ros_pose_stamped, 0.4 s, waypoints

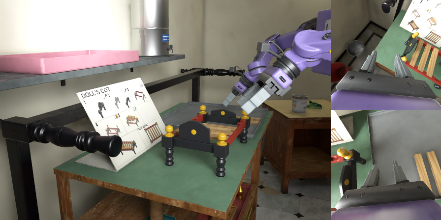R 432 -326 903, 55 -32 -77, -49 -87 1, 40. L 542 259 1027, 70 -10 -71, -14 -99 0, 50. Base. Camera 793 993 1204, -5 -97 -25, -100 5 -1
right_pose: {position: {x: 0.4324, y: -0.3263, z: 0.9027}, orientation: {x: 0.911, y: -0.239, z: 0.324, w: 0.088}}
right_gripper: {position: 0.0399}
left_pose: {position: {x: 0.5420, y: 0.2587, z: 1.0272}, orientation: {x: 0.922, y: -0.064, z: 0.381, w: 0.028}}
left_gripper: {position: 0.0503}
base: {forward: 0.0000, left: 0.0000, turn_left: 0.000}

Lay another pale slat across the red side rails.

right_pose: {position: {x: 0.3388, y: -0.4448, z: 0.8153}, orientation: {x: 0.912, y: -0.235, z: 0.325, w: 0.087}}
left_pose: {position: {x: 0.5420, y: 0.2588, z: 1.0272}, orientation: {x: 0.922, y: -0.064, z: 0.380, w: 0.027}}
base: {forward: 0.0000, left: -0.0001, turn_left: 0.000}
